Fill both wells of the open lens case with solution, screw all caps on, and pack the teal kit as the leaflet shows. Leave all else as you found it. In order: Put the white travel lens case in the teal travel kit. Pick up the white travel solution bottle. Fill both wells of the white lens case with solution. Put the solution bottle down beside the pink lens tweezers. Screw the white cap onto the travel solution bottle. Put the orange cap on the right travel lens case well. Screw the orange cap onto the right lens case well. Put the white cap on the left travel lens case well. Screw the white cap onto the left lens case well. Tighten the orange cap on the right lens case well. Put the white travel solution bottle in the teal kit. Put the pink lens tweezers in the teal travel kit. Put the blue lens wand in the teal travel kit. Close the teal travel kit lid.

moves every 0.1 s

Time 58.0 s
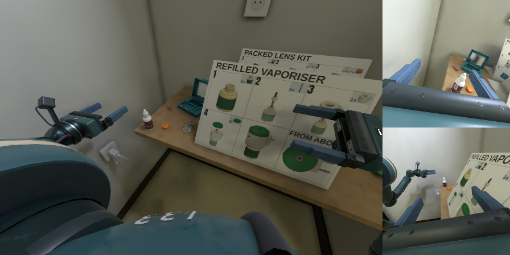C541 R559546306414507550549487586110e589602237 L430562349532508595595491469110e417604238 E525542

hold
E490499
E465498
E431496
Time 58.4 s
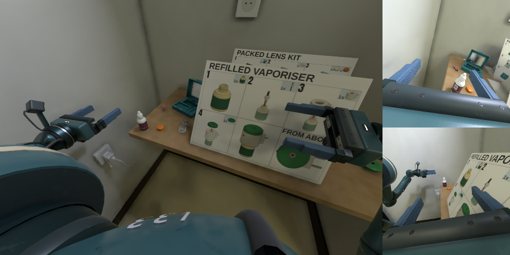C541 R553547310410507543542487590110e588602243 L421562343524508597597491476110e416605232 E521542

E401495
E386494
E392494
E417495
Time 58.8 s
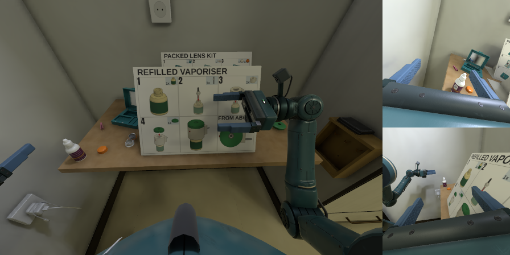C539 R512547325400507499499488599110e573602280 L379563297480508598597491521110e424605194 E495540

E451497
hold
hold
hold
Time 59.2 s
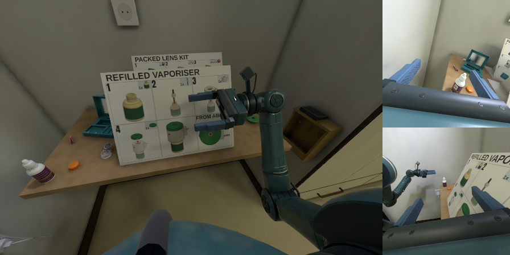C539 R500547325401507488487487598110e567603288 L372563282468508595594491532110e428605185 E488540

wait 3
E505502
E526509
E557518
E586527
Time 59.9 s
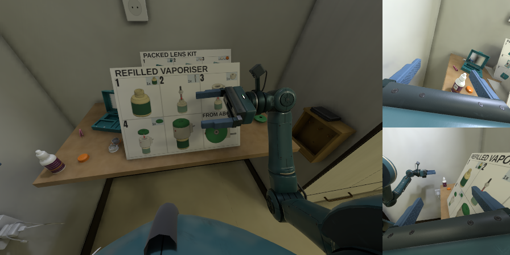C540 R505547325401507493492487599110e570602285 L375563288473508596596491527110e426605189 E491541

E598530
E589527
E560518
hold
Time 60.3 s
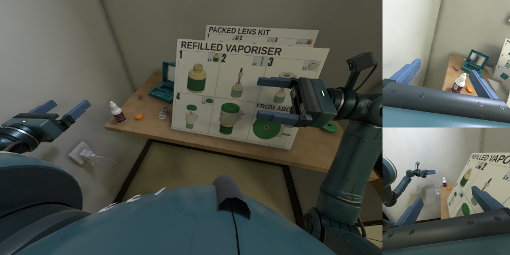C547 R543544317406507533532488594110e586600254 L409560335514508599599491487110e417602224 E515548

hold
hold
hold
hold
hold
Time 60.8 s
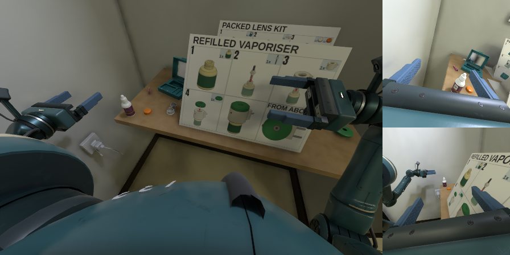C548 R547544315407507537536487592110e587599251 L414560339518508598598491483110e416602228 E517549

R506497499499502497500 L490496498497500501500
R513494498497504493500 L483492499493500501500
R520488500496507489500 L492494513490500502500
R523485505495508486500 L509499531487500502500
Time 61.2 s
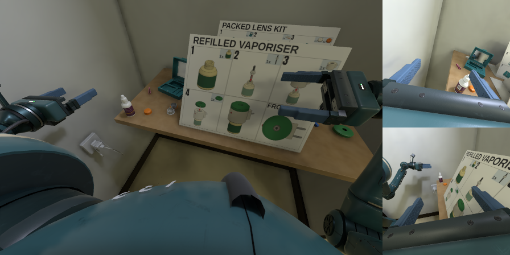C548 R553540315412520543541487590110e594595252 L411558343518519597598491483110e407599232 E517549

R522482511495509485500 L522505539486499502500
R518481516495509485500 L528509539486499503500
R515481520495509485500 L531512538486500503500
R512481523495509485500 L533513537486500502500e475472555
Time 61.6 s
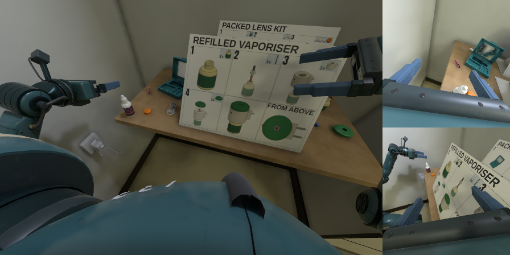C548 R561533323425542551549484586110e606579260 L423562360516539590599492486110e394591255 E517549

R510482524495509485500 L534513536486500502500e479467556
R508482525495509486500 L534514534486500502500e487465557
R506484525495509486500e510455516 L533514533486500502500e495467555
R505485525495508486500e506456514 L532514531486500503500e506474554
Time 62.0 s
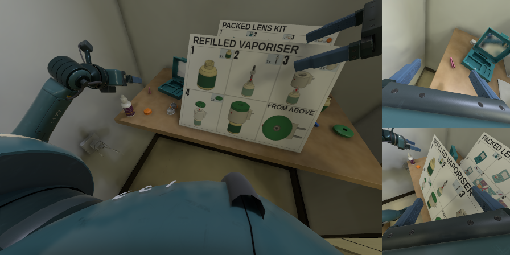C548 R564525333443561555556479580110e610560269 L436568374514558581599493488110e388577278 E517549

R505485525495508486500 L533514530486500502500e520485553
R503485526496508486500e494458517 L536515531486501502500e533496552
R502485527496509485500e495454513 L539515530486501502500
R503485528495509485500e490455514 L542515528486501502500
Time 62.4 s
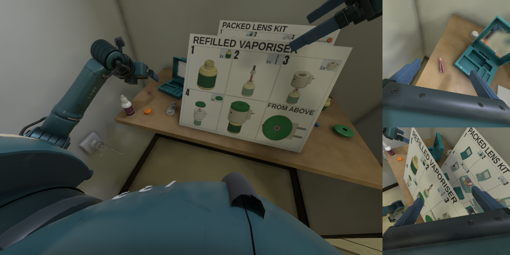C548 R566520343461573556559473576110e609541276 L449573385511572569599494490110e400574300 E517549

R503485528495509485500 L545516524486501502500
R501486528495509485500 L546516519487501502500
R500488528496509486500 L542514510488501502500
R499488529496509486500 L534511501491501502500e524490518
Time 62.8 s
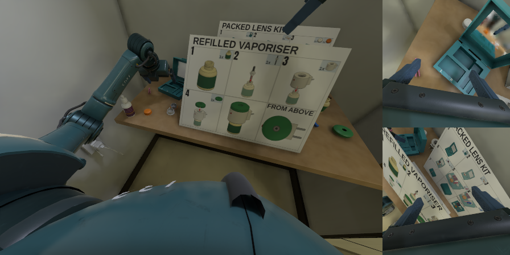C548 R567514357489584553563465569110e600524283 L468581393508585552599496491110e419572315 E517549

R499492525496507487500 L521507498495501501500e509491510
R499497518497505489500 Le502497503
R500500511499503494500
hold
